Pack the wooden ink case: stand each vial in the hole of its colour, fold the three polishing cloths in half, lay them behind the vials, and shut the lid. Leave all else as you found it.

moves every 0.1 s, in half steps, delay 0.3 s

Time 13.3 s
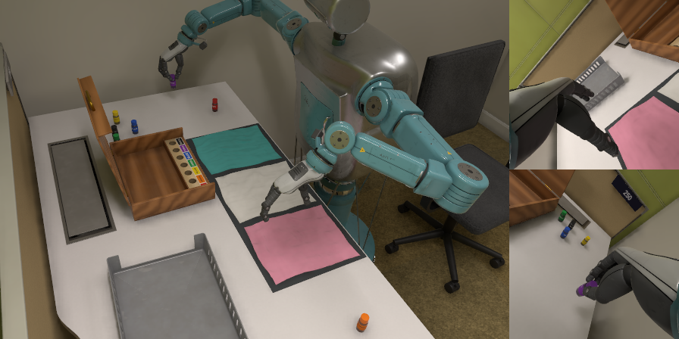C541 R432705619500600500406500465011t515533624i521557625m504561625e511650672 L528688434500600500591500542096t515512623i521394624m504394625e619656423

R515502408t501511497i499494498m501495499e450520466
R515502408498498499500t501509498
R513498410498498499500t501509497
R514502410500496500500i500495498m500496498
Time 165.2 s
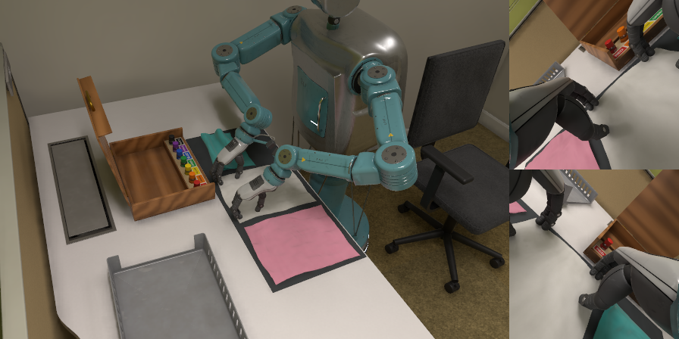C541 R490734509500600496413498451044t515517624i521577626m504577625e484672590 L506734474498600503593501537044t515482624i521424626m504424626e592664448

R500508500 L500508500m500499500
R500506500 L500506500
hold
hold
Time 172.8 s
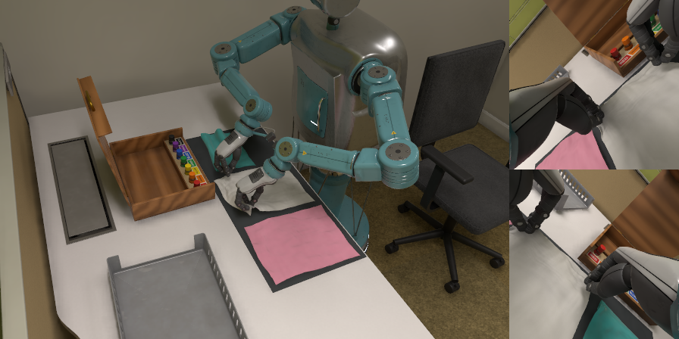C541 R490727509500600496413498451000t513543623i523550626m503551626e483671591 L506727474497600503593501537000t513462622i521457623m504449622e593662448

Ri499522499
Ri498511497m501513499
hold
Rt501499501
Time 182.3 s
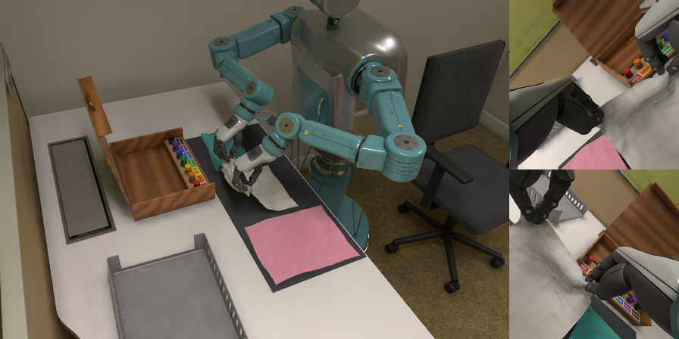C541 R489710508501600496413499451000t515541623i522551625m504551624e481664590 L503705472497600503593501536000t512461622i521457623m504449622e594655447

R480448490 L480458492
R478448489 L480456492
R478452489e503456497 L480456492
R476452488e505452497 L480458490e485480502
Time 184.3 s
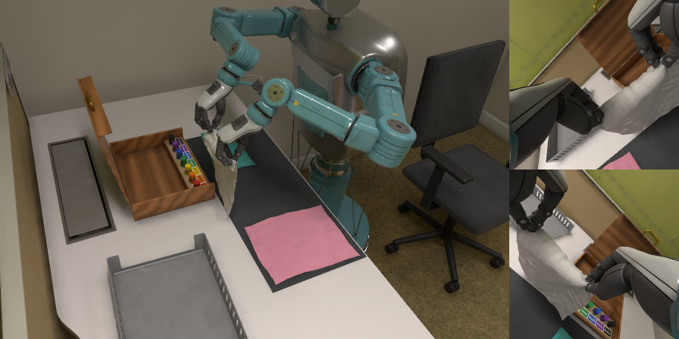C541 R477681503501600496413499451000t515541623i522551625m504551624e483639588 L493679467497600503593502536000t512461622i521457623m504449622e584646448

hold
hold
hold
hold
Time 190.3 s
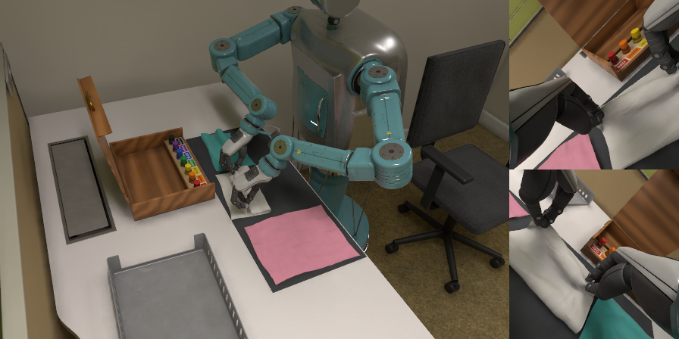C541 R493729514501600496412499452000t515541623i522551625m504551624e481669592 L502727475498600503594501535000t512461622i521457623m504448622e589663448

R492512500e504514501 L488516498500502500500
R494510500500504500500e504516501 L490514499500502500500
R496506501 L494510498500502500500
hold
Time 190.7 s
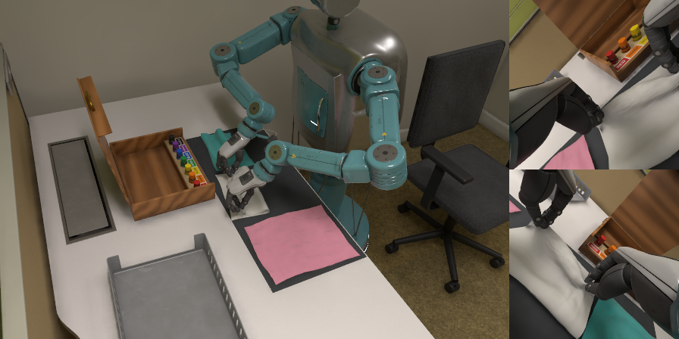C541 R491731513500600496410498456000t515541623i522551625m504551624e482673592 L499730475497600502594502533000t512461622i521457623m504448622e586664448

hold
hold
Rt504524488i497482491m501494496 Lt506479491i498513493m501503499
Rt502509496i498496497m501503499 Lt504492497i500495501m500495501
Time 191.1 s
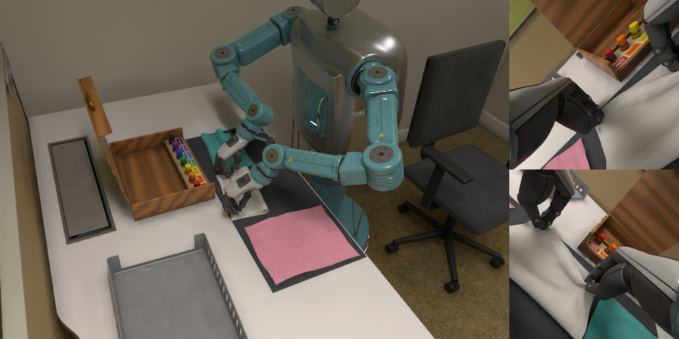C541 R490732513500600496410498457000t515541623i522551625m504551624e483675593 L497732474497600502595502532000t512461622i521457623m504448622e585665449

Rt500490501i499512500m500513501 Lt503507501i501482502m500486502
Rt501483501i500517500m500514501 Lt502514502i501479502m500485502
Rt501480502i500518500m500515501 Lt501514503i500483501m500489502
Rt500489501i500509500m500508501 Li500489500
Rt500497500
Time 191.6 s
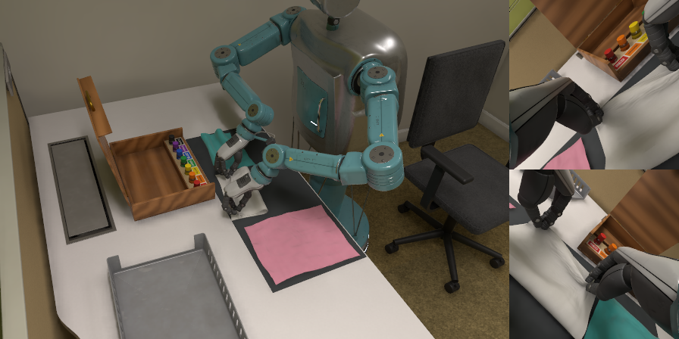C541 R490733513500600496410498457000t514541622i521554625m504556624e483675593 L497732474497600502595502532000t514461621i521450624m504443624e585665449

Li500498500
Rt500501500m500499500
hold
hold
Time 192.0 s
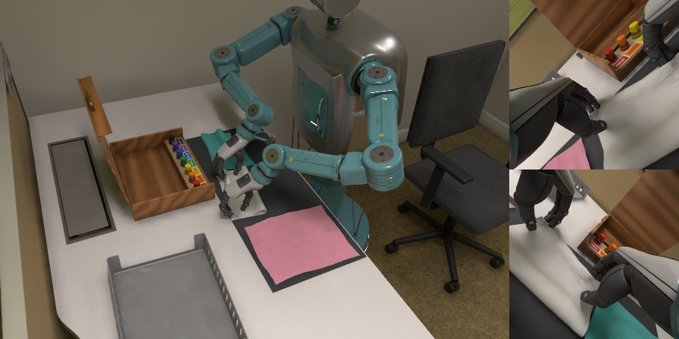C541 R490733513500600496410498457031t515524624i521570625m504570625e483675593 L497732474497600502595502532027t515475624i521432625m504432625e585665449

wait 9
R500488500t500495500i500505500m500505500 L500488500t500505500i500495500m500494500
R500476500 L500476500t500506500i500494500
R498468499500498500500 L502466501
R499466497 L504464501502500501500
R499464496500496500500 L508464500502498501500
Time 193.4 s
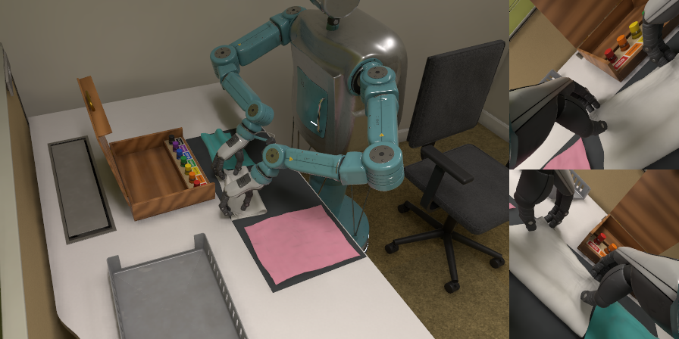C541 R490732513500600496410498457032t515524624i521571625m504570625e482675593 L497732474497600502595502532030t515476624i521431625m504430626e585665449

R499464496500494500500 L511464499500496500500
R497466497500494500500 L513466500500494500500
R497470497500494500500 L511470499
R499476496 L508478500501496498500
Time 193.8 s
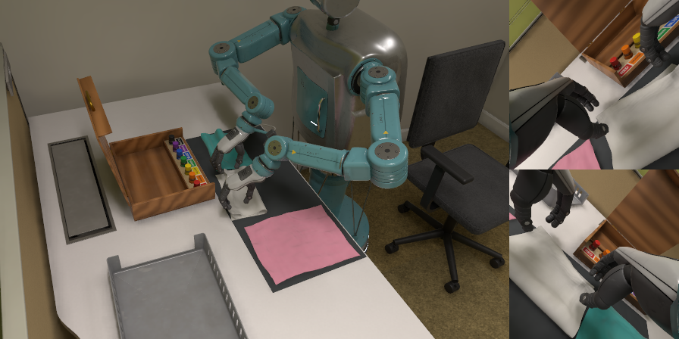C541 R490725513500600496410498456040t515520624i521575625m504574625e481671592 L498724474497600503595502532040t515480624i521426625m504426626e587662448

R499482496500496500500 L506484500
R501490498 L504490499
L503496499
hold
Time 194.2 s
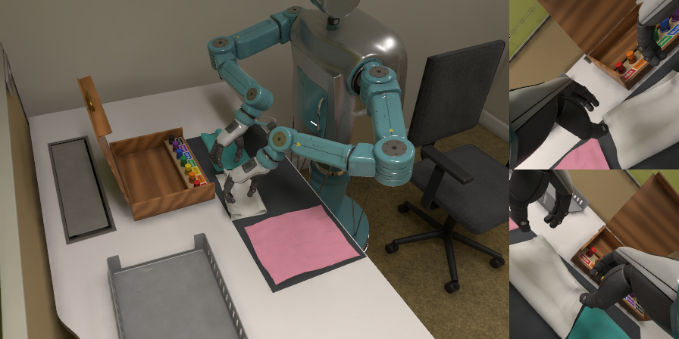C541 R490718512500600496412498452040t515520624i521575625m504574625e480667593 L501718474497600503593502536040t515481624i521426625m504426626e590660448

hold
B500501500
B500507500
R500500500 B500519500
B500532500
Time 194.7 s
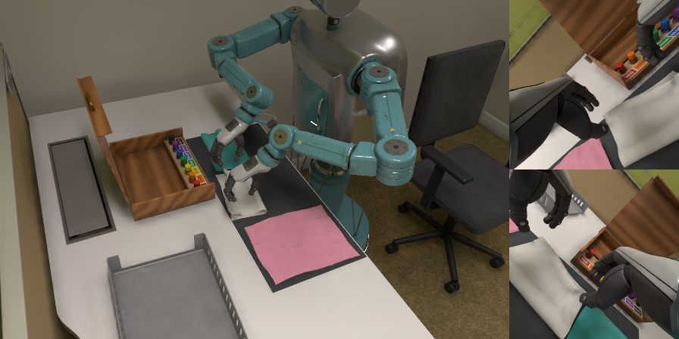C541 R490717512500600496413498451040t515520624i521575625m504574625e480666593 L501717474497600503593501536040t515481624i521426625m504426626e590659447

B500544500
B500553499
B500559499
B500562499
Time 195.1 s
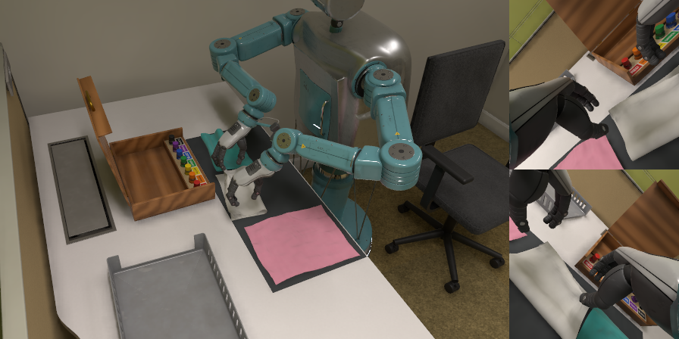C541 R493717506500600496413498451040t515520624i521575625m504574625e483666586 L504717468497600503593501536040t515481624i521426625m504426626e593659441

B500562500
B500558500
B500551500
B501541499
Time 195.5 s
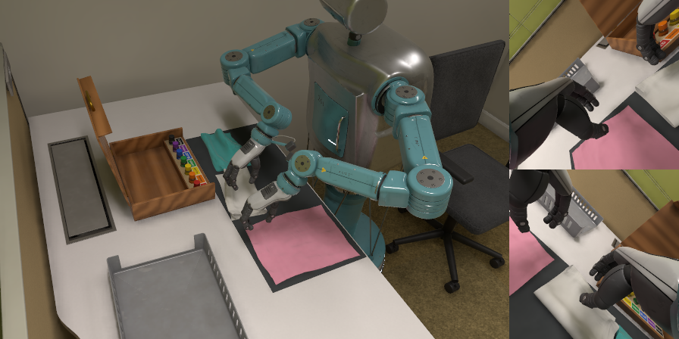C541 R503717483500600496413498451040t515520624i521575625m504574625e494666564 L515717445497600503593501536040t515481624i521426625m504426626e604659418

B501530499
B500517500
hold
hold
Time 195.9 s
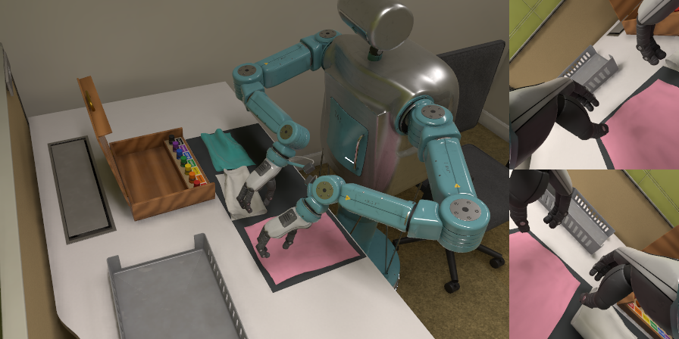C541 R513717462500600496413498451040t515520624i521575625m504574625e503666543 L524717424497600503593501536040t515481624i521426625m504426626e613659397

hold
hold
hold
hold
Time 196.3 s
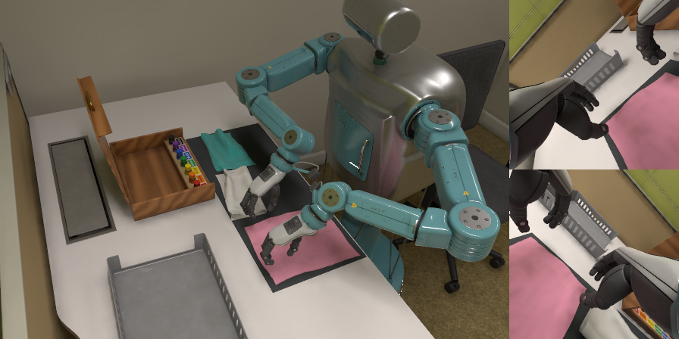C541 R515717459500600496413498451040t515520624i521575625m504574625e505666539 L526717421497600503593501536040t515481624i521426625m504426626e615659394

R502512501t500498500i500501500m500502500 L507512504t500501500i500499500m500499500
R506526500t500493500i500507500m500507500 L515524507t500507500i500493500m500493500
R509534499501500498500t500492500i500507500m500508500 L520532508t500508500i500492500m500492500
R509534499 L520532510
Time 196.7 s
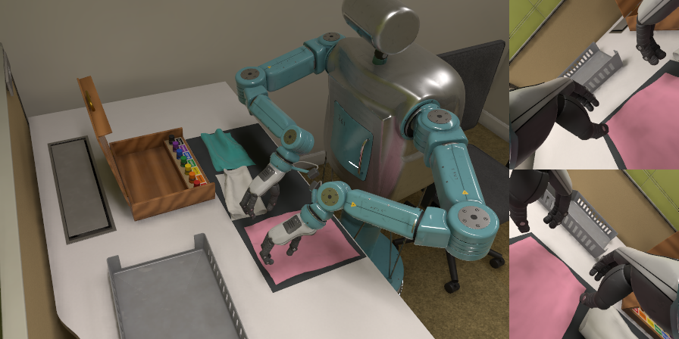C541 R515717458500600496413498451040t515520624i521575625m504574625e505666539 L526717421497600503593501536040t515481624i521426625m504426626e615659394

R508536500 L520534510
R506536502 L517536507501498498500
R504536501 L511538504
R502532501 L506536502
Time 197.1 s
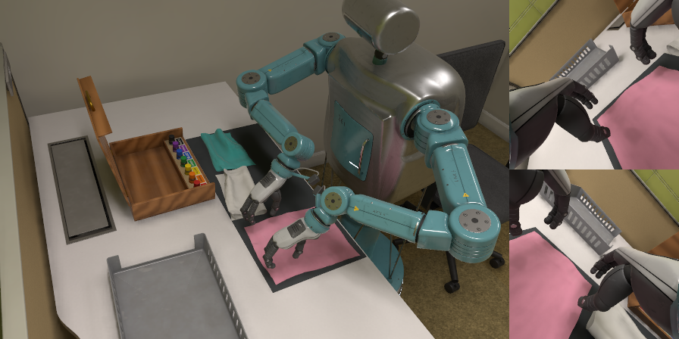C541 R516723458501600496413499451054t515512624i521581625m504582626e506669539 L530723422497600503593501536054t515488624i521418625m504418626e617662394

R501528498e508524502 L502530501
R501522498e507526504 L502524501
R500512500 L500514500
hold
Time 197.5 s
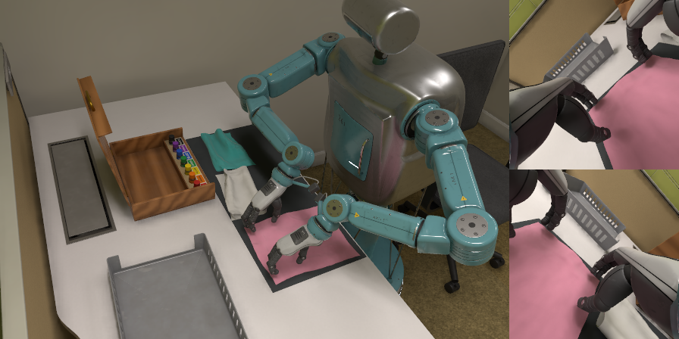C541 R517731458501600496413499451055t515512624i521582625m504582625e508675539 L532731423498600503593500536056t515488624i521418625m504418626e617665394

hold
hold
hold
hold
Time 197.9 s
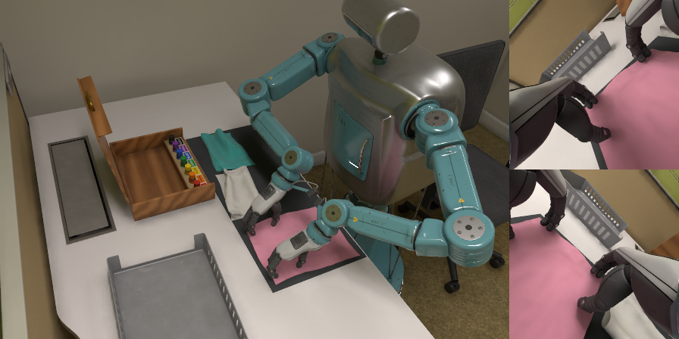C541 R517733458501600496413499451055t515512624i521582625m504582625e508676539 L532734423498600503593500536056t515488624i521418625m504418626e617666394

R500504500 L499504502
R500506500 L499508502
R500508500 L500510500
R500508500 L500510500
R500510500 L500512500m500499500
R500512500 Lt501500500
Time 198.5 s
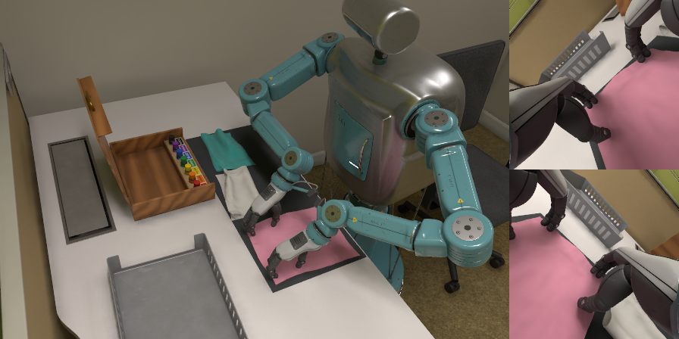C541 R517734458501600496413499451055t515512624i521582625m504582625e508677539 L532734424498600503593501536055t515488624i521418625m504418625e617666394

R500510500 L502510499
Lt501499500
L502510501500500500500m500498501
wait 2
Rt501504500i500497500m500498500 Lt501497500i500503500m500502500
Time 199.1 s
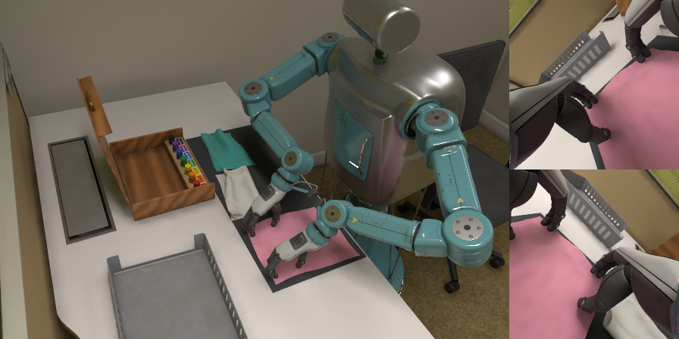C541 R517734458500600496413498451056t515511624i521582625m504582625e509677539 L532735424498600503593501536056t515489624i521418625m504418625e617666394

Rt500509500i500492500m500492500 Lt501491500i500508500m500508500
R502508501t500513500i500488500m500488500 Lt501488500i500512500m500512500
Rt500501500i500488500m501500500 Lt501499500i500512500m500502500
Rt501506500i500498500m501499500 L502510499t501494500i500502500m500502500
Rt502519497i499492498m500494499 Lt502480497i499508498m501506499
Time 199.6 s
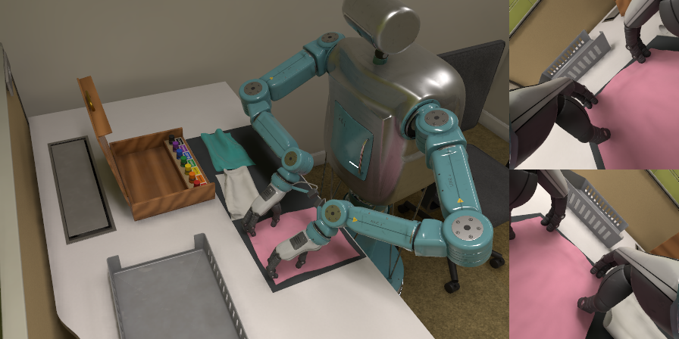C541 R517734458500600496413498451051t515512624i521576625m504581625e509677539 L532734424498600503593501536052t514488624i521423625m504420625e617666394

Rt503531493i499486496m500489498 Lt503469493i499514495m501510498
Rt503533490i499483495m500487497 Lt503466491i499518495m501513497
Rt502523491i500486495m500487497 Lt502477492i500514496m500514497
R501508502501500498500t501512496i500490497m500488498 Lt501488496i500509498m500513498
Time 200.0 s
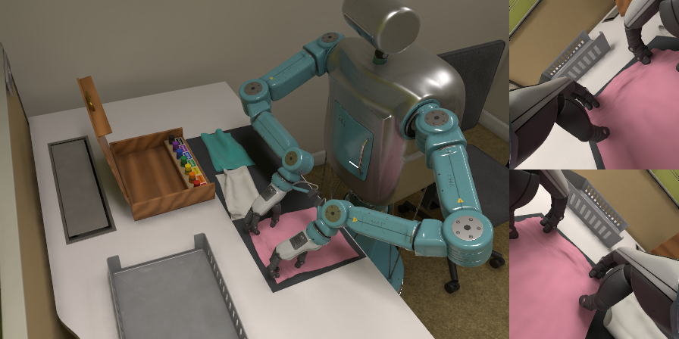C541 R518734458501600496413499451040t515518624i521568625m504577625e509677539 L532734424498600503593501536042t514484624i521431625m504423625e617666394

R502506501 L504508499t501491497i500509497m500510498
R500506500t501507499m500494500 L502510499t501493498i499508498m500508499
R502508501t501503500i500493499m500496501 Lt501497500i499505499m500506500
Rt500498502i500496500m500498502 L504510499t500501502i500502501m500504501
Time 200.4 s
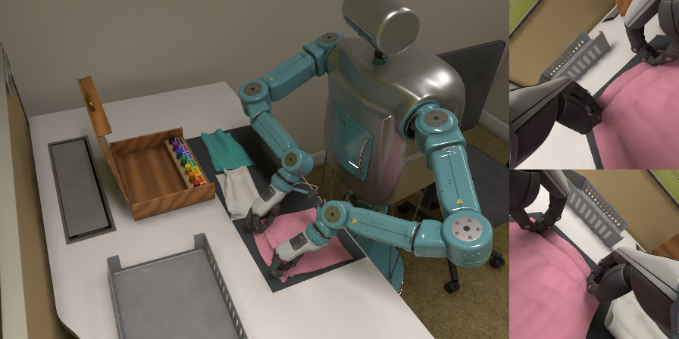C541 R517735458501600496413499451000t517546618i521555622m504563622e509677539 L532735424497600503593502536000t516455618i521446621m505436623e617667394

R503510503t500496502i500497500 L504512499t500503502i500500501
Rt499495502i500499500 Lt500504502i500499501
Rt499495502i500500501m500499501 Lt500505502i500498501
Rt499494502i500501501m500500501 Lt500505502i500497502m500502501
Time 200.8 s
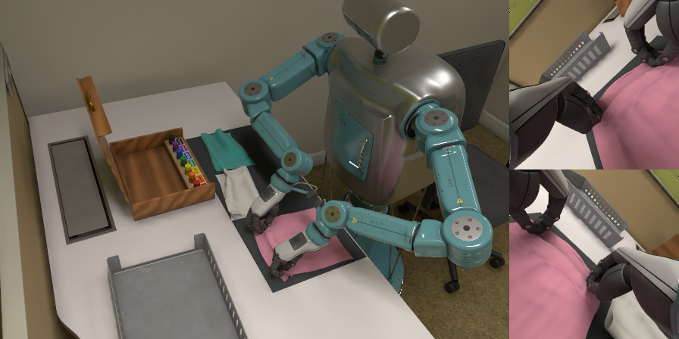C541 R517735458500600496413498451000t516545620i521554623m504561623e509677539 L532735424497600503593502536000t516457620i520447622m504438624e617667394

Rt499493502i500502501 Lt500506502i500496502
R503510503m500500501 Lt500506502m500501501
Rt500493502
Ri500502501m500500501 Li501495502
Ri500502501 L506514500t500506502
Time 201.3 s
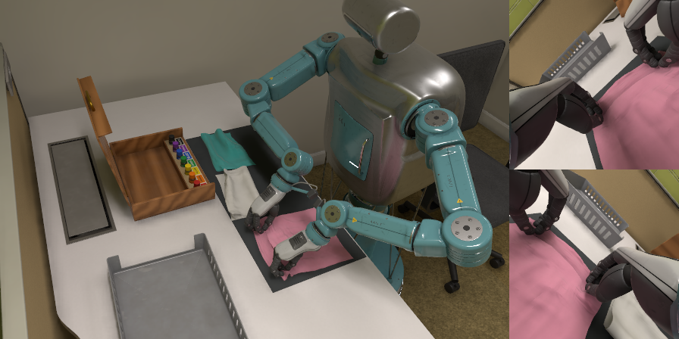C541 R517735458500600496413498451003t516540622i521555624m504561624e509677539 L531735424496600502593502536003t515462622i520448623m504439624e617667394

Ri500502501
Rt499494502
Rt500497501i500501500 Lt500503501i500497501m500502500
Rt501506498i500495498m500496499 L506512500t501494498i500503499m500505499
R502510501t502517494i499488495m500493498 Lt502483493i499510496m500509497
Rt503524489i499484492m500490496 Lt503476489i499514493m501512496
Li499514493
R503508503i500485493m501492498 Lm500510496
Ri500483492 L504512499t504481491m500509497
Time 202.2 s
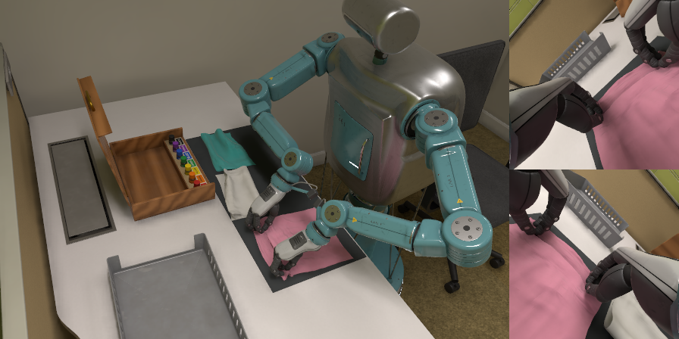C541 R517735458500600496413498451000t516542621i521552623m504560624e509677539 L531735424497600503593502536000t516458621i521449623m504440624e617667394

R504510501t504517491 Li500515493
Rt504518492m500496499 Lm501510496
Ri499482492 Lt506480490i501515493
R499512504t504518491m500495498 Lt507479490i502516493
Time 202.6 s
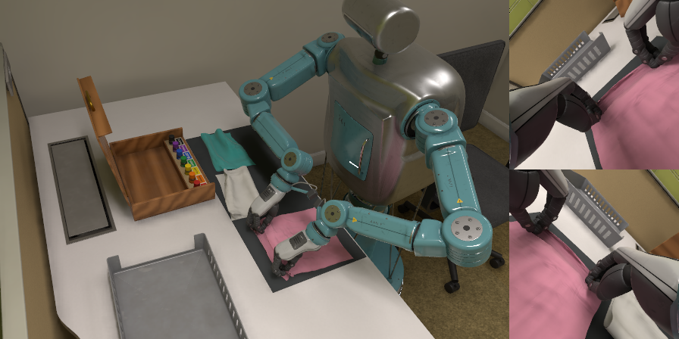C541 R517735458501600496413498451000t515547620i522552623m505553622e509677539 L532735424497600503593502536000t512455620i519450623m504443624e617667395

Rt505519491i499481492 L505512497
Rt505519490 Lm501510496
R504510501m500494498 L504512499i500516492
Rt504520490i497482492 Lt507479490
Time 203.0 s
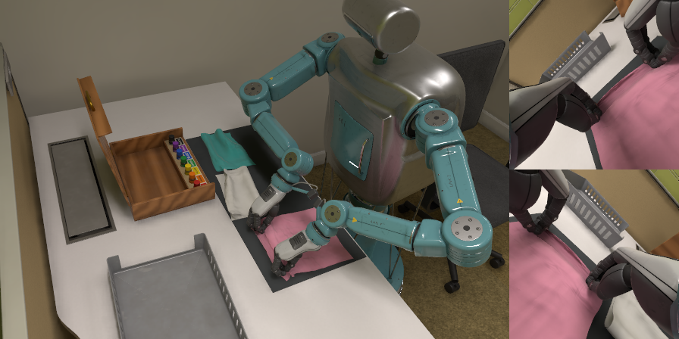C541 R517735458501600495413498451000t514547620i521552624m505552623e509677539 L532735424497600502593502536000t512455620i519450623m504444624e617667394

Ri497482491 Lm500511496
Ri497481491m500494497
Rt505521489
Li498516492
